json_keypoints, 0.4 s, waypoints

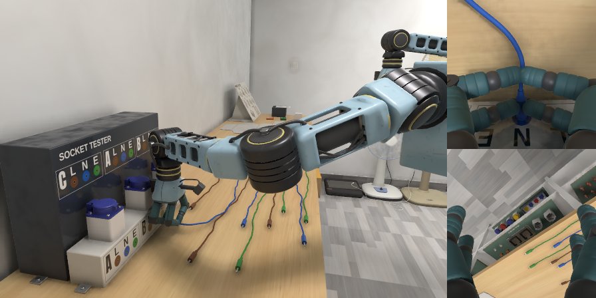R 344 -250 269, 0 0 -100, 0 100 0, 112, tips 19 -66 131, 19 66 131, -19 66 131, -19 -66 131. L 452 527 15, 0 0 -100, -61 79 0, 0, tips 19 5 108, 19 -6 108, -19 -9 107, -19 9 107. Base. Camera -222 856 416, 78 -57 -26, -59 -81 0
{"right": {"points": [344.1, -250.0, 388.7, 344.0, -315.9, 268.7, 344.0, -184.2, 268.7], "thumb": [18.6, -65.9, 131.1], "index": [18.6, 65.7, 131.2], "middle": [-18.6, 65.7, 131.2], "ring": [-18.6, -65.7, 131.2]}, "left": {"points": [451.9, 527.2, 134.6, 445.5, 534.6, 14.6, 457.7, 518.7, 14.6], "thumb": [18.6, 5.0, 107.9], "index": [18.6, -5.7, 108.3], "middle": [-18.6, -9.2, 106.7], "ring": [-18.6, 8.8, 106.7]}, "base": [0.0, 0.0, 0.000]}

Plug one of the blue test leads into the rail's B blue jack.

{"right": {"points": [345.4, -248.2, 388.7, 345.2, -314.3, 268.8, 345.2, -182.6, 268.5]}, "left": {"points": [449.6, 523.5, 154.6, 437.8, 536.8, 34.6, 459.5, 508.4, 34.6], "thumb": [18.6, 22.2, 108.9], "index": [18.6, -21.8, 109.3], "middle": [-18.6, -21.3, 108.7], "ring": [-18.6, 21.9, 108.8]}, "base": [0.1, -0.1, 0.000]}
